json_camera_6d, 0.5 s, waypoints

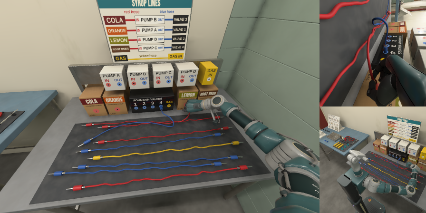R 190 19 781, -9 6 99, -99 9 -9, 0, tips 17 36 107, 19 55 109, 6 43 67, -9 40 60, -21 39 54. Base. Head -6 41. Camera 566, 0 -75 -66
{"arm": {"position": [0.190, 0.019, 0.781], "rotation": [0.091, 0.994, -0.052, -0.992, 0.086, -0.092], "gripper": 0.000, "thumb": [0.017, 0.036, 0.107], "index": [0.019, 0.055, 0.109], "middle": [0.006, 0.043, 0.067], "ring": [-0.009, 0.040, 0.060], "little": [-0.021, 0.039, 0.054]}, "base": [0.000, 0.000, 0.000], "head": [-0.104, 0.716]}

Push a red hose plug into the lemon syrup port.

{"arm": {"position": [0.186, 0.002, 0.798], "rotation": [0.090, 0.995, -0.050, -0.992, 0.085, -0.091], "gripper": 0.000, "thumb": [0.021, 0.060, 0.090], "index": [0.025, 0.031, 0.090], "middle": [0.006, 0.044, 0.063], "ring": [-0.010, 0.041, 0.057], "little": [-0.021, 0.041, 0.052]}, "base": [0.000, 0.000, -0.001], "head": [-0.104, 0.717]}
